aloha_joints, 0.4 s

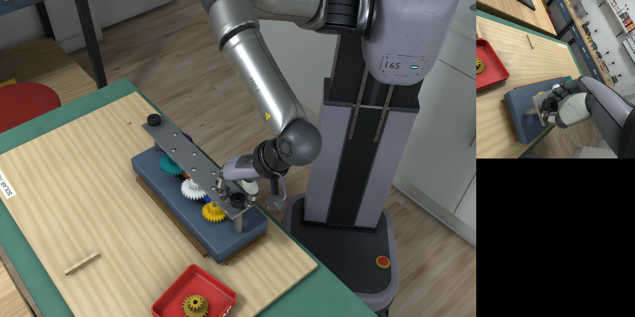R joints 129 48 38 102 -88 -97 148, 455 -307 1012, 0 0 -100, -29 -96 0, 23, tips 12 20 104, 19 56 105, 5 56 106, -9 36 47. Torso joints 816. Base. Camera 1011 -240 1730, -67 -8 -74, -13 99 1
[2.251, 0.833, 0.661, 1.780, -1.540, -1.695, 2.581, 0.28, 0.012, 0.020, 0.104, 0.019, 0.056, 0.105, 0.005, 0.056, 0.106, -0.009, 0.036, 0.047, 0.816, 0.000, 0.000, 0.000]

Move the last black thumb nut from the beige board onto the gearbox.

[2.226, 0.767, 0.641, 1.672, -1.396, -1.719, 2.712, 0.10, 0.014, 0.033, 0.101, 0.018, 0.047, 0.103, 0.006, 0.049, 0.103, -0.009, 0.035, 0.048, 0.816, 0.000, 0.000, 0.000]
